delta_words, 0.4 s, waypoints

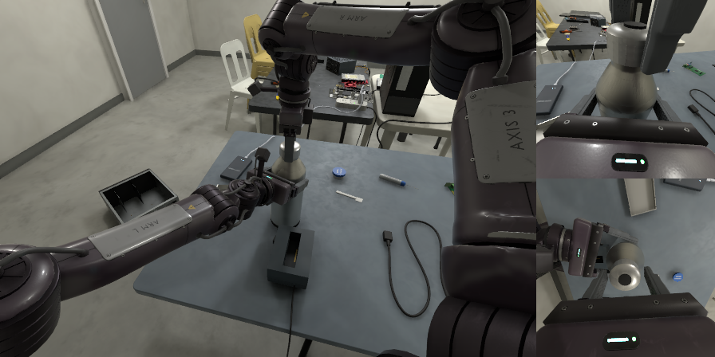R 55 364 541, 0 100 0, 16 0 99, 66. L 54 454 540, 53 35 77, 82 0 -57, 91. Camera 632, 0 65 76, 100 0 0

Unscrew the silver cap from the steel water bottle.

R left 1 cw 48 L up 1 tipaway 0 close 13
